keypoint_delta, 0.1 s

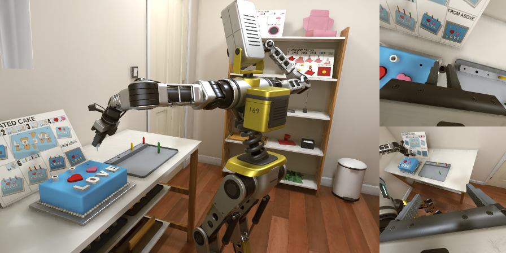R 285 41 1496, -77 62 -15, -15 5 99, 110. L -385 364 1042, -50 85 18, 34 0 94, 19. Base. Camera 527, 1 26 97, 100 -4 0

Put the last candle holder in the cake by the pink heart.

R500500500 L487509460492500477506500513 B500500500
